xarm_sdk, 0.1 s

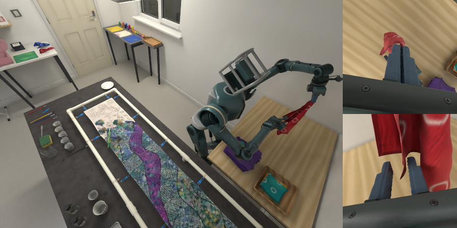R 415 293 987, 31 91 -27, 95 -32 1, 24. L 448 304 1236, 39 15 -91, 38 -93 1, 2. Base. Camera 248 -818 1830, -44 47 -76, 70 71 3
right.set_servo_cartesian([414.5, 293.2, 987.4, 177.9, -74.4, 73.2])
right.set_gripper_position(185)
left.set_servo_cartesian([447.7, 303.5, 1236.3, 179.5, -24.9, 22.5])
left.set_gripper_position(14)
base.move(0.0, 0.0, 0.0)

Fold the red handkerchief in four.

right.set_servo_cartesian([414.4, 293.3, 987.2, 177.9, -74.4, 73.1])
right.set_gripper_position(139)
left.set_servo_cartesian([447.6, 303.7, 1236.6, 179.5, -24.9, 22.6])
left.set_gripper_position(20)
